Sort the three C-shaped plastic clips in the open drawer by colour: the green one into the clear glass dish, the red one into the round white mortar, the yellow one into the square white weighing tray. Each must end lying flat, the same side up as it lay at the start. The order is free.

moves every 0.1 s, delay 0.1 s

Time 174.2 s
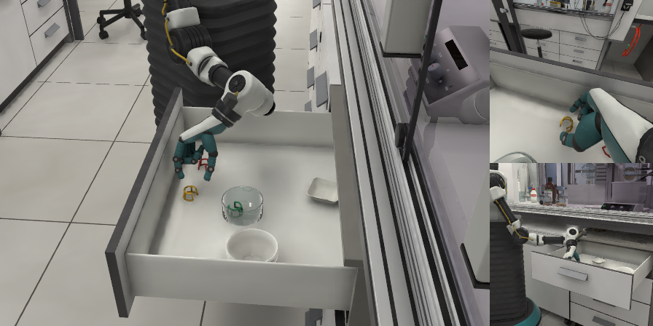C535 R475680496495587450401500511027t515518624i515577625m506543574r490540566l479539559e466641588

R493515501500512500500
R494515501500510500500
R496513501500506500500
R499511501500503500500
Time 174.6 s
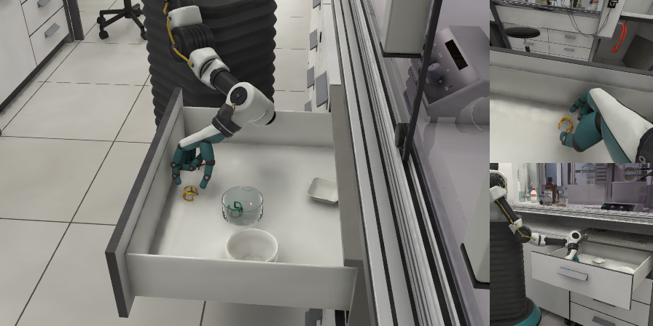C535 R473686496487587452403500524027t515518624i515577625m506543574r490540566l479539559e468638585

hold
hold
hold
hold
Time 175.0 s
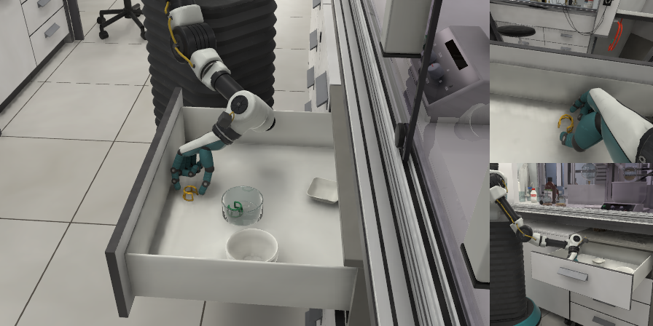C535 R472689496486587452404499527027t515518624i515577625m506543574r490540566l479539559e470637583

R500499501t500506500i500495500
hold
Rt500506500
Rt500504500i500496500
Rt500504500i500496500
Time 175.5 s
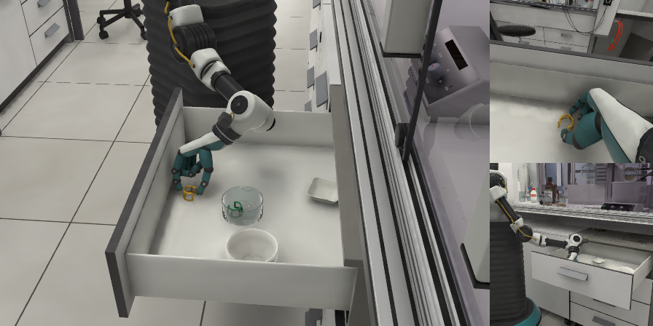C535 R472690496486587452404499527020t515523624i515572625m506543574r490540566l479539559e470637583

Rt500504500i500496500
Rt500504500i500496500
Rt500504500i500495500
Rt500503499i500497499
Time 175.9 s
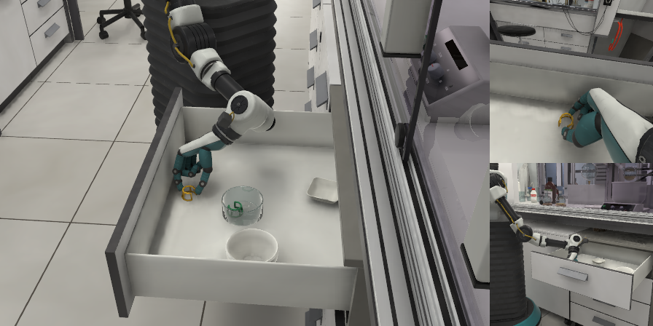C535 R472690496486587452404500527014t515527625i515569625m506543574r490540566l479539559e470637583

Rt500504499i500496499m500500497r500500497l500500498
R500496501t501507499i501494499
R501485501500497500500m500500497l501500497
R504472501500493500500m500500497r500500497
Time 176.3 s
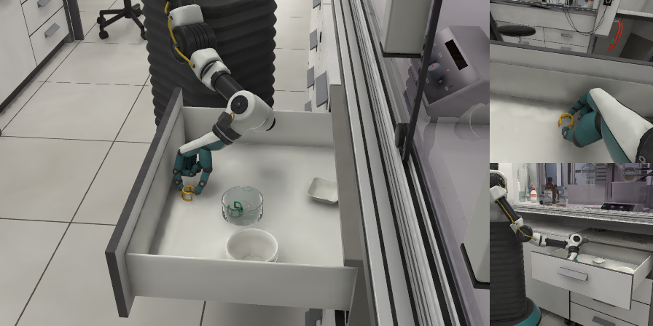C535 R472689496486587452404500527012t515528624i515567625m506544572r490541564l478539558e469637583

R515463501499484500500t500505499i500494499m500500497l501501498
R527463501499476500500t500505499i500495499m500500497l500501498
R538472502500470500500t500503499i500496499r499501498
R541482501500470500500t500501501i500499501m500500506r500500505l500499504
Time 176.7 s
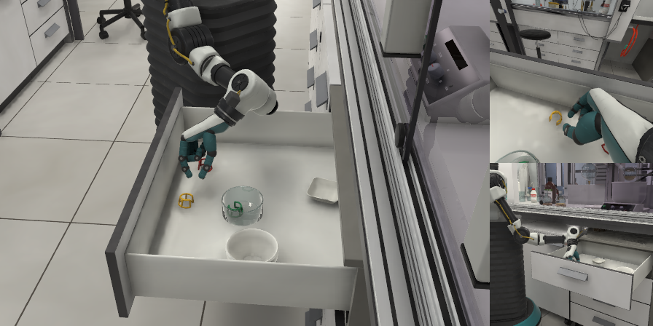C535 R478678496496587450400500508003t515534624i516562625m506543568r491540561l479540555e468640589

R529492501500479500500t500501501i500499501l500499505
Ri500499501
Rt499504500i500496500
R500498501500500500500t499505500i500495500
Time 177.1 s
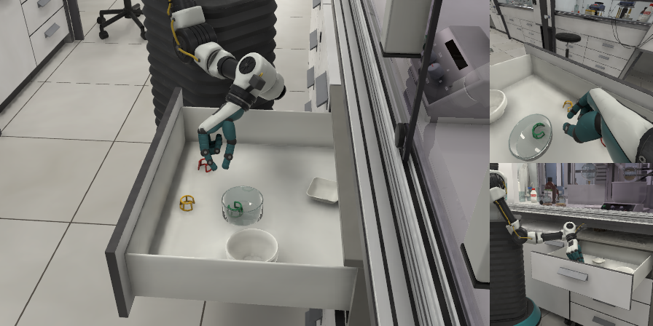C535 R490673496510587451402500479001t516536624i516560625m506543574r491540566l479539559e470642594

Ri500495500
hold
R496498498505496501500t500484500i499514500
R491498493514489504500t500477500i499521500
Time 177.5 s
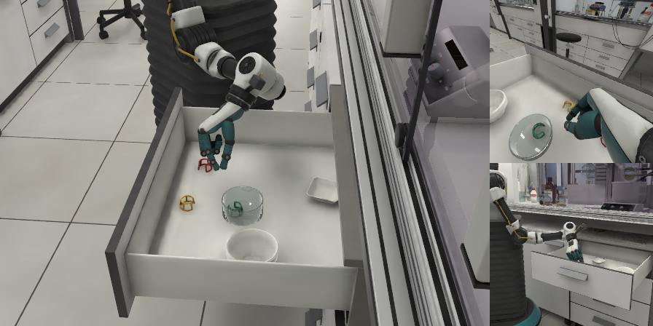C535 R490673496510587452402500479000t515540624i516555626m506543574r491540566l479539560e470642594

R487497490520483507500
R488497490522481508500
R489497491522481510500
R491497491521481511500
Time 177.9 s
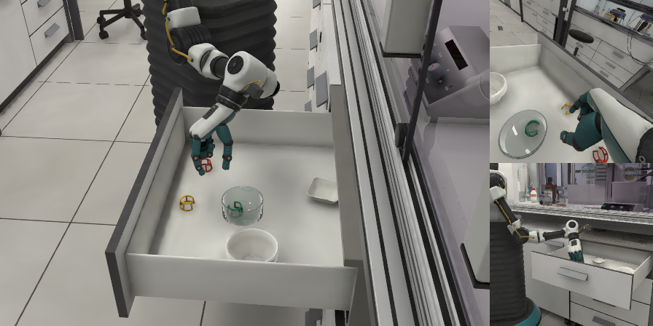C535 R486674494510596475408499460026t515519625i515575626m506544574r491540566l479539560e466640586

R492498492520480513500
R493498492519481514500
R493498493518481515500
R493498493518481516500
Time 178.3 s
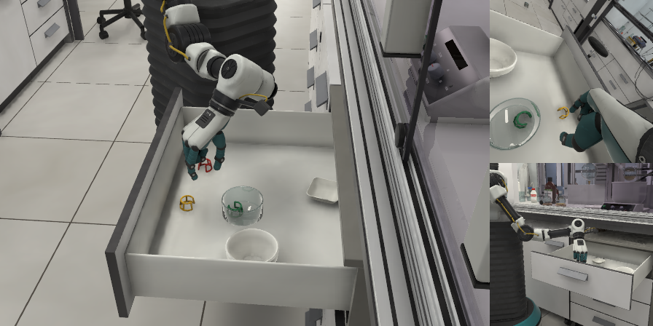C535 R482674491496600504422499437027t515517624i515576626m506544574r491541566l479539560e468635577

R493499494516481517500
R494499493515481519500
R494500494513481520500
R494500495512481520500
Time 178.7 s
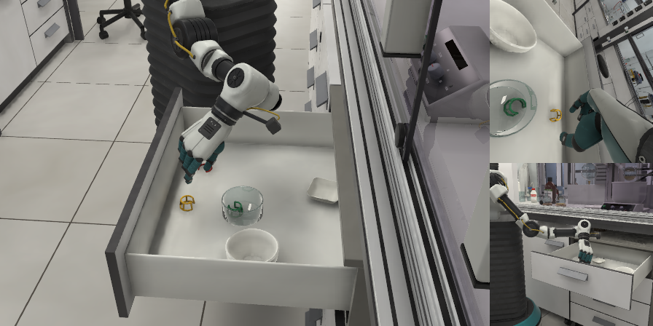C535 R478674489470593522441500419027t515517624i515576626m506544574r491541566l479539560e473628571

R492501495511481521500
R491501494509481520500
R492500495506486516500
R496499498502493508500
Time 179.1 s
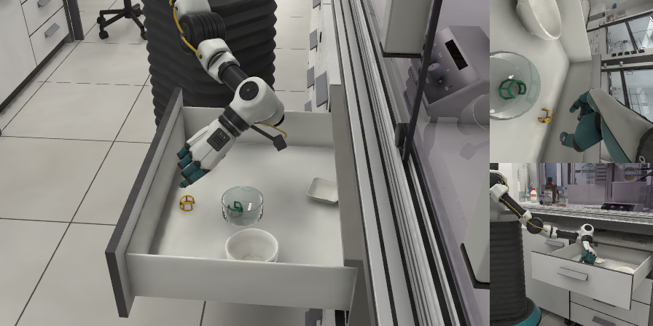C535 R474674486439576524464500407027t515517624i515576626m506544574r491540566l479539560e477625569

R499498500500498502500
hold
hold
R499499502
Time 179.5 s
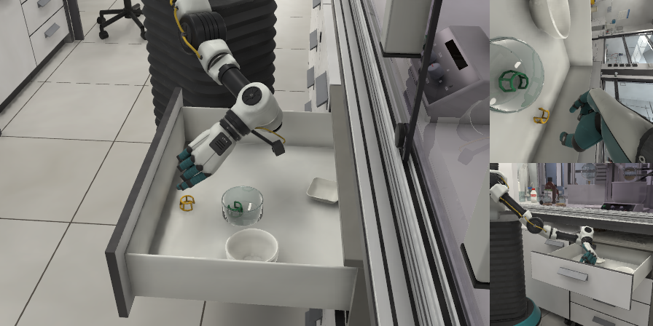C535 R473674485433571521470500405027t515517624i515576626m506544574r491540566l479539560e477625569

R499505502e500507499
R499513502e499517499
R500518502e499525499
R500514501e499524499
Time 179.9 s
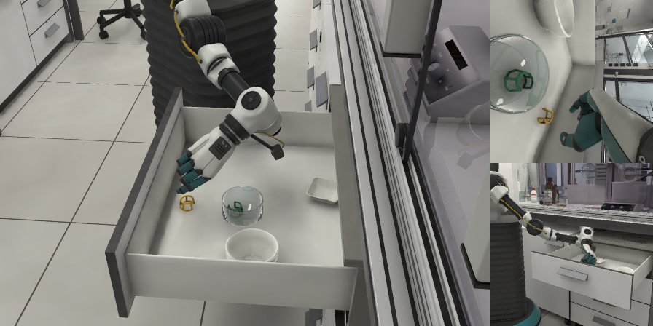C535 R472678485433571521470500405027t515517624i515576626m506544574r491540566l479539560e477627569

Re499514499
R500497501
hold
R500498502
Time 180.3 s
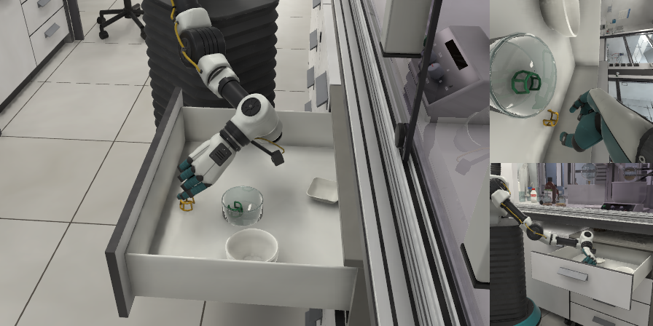C535 R473680485433571521470500405027t515517624i515576626m506544574r491540566l479539560e476634569

hold
hold
R501508501
R501518501
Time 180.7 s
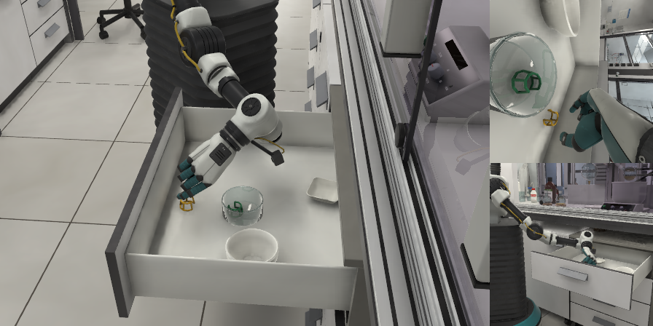C535 R473681485433571521470500405027t515517624i515576626m506544574r491540566l479539560e476634569

R500522501
R500518501
R500510501
hold
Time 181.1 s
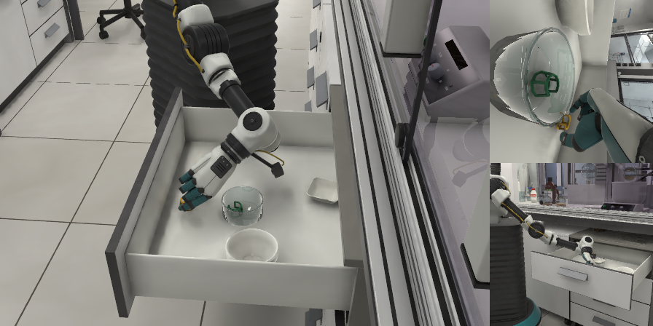C535 R473690485433571522470500405027t515517624i515576626m506544574r491540566l479539560e479632568

hold
hold
Rt501506500i500494500
hold
Rt500506500i500494500
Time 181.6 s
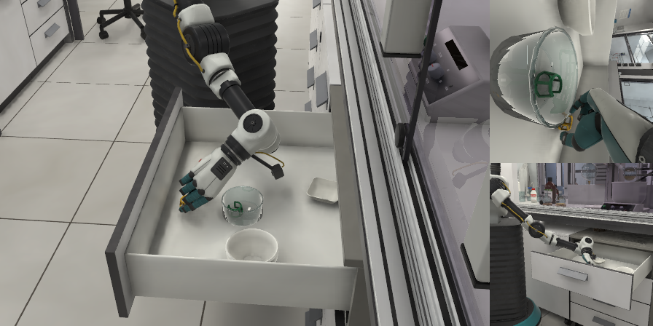C535 R473690485433571521470500405023t515520624i515573626m506544574r491540566l479539560e479631567

Rt500505500i500494500
Rt500504500i500494500
Rt500504500i500494500
Rt500502499i500496499
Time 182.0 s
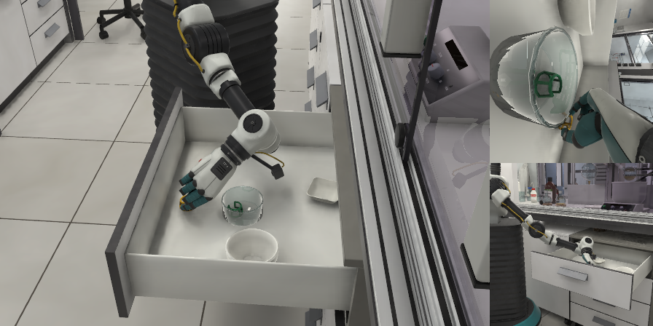C535 R473690485433571521470500405016t515525625i515567626m506543574r491540566l479539560e479631567

Rt501506499i501493498m500500498r499500498l500500498
R500491502500498500500m500500497r500500497
R500479502500495500500t501508499i501493499m500500497l501500497
R503468503500490500500m500500497r500500497
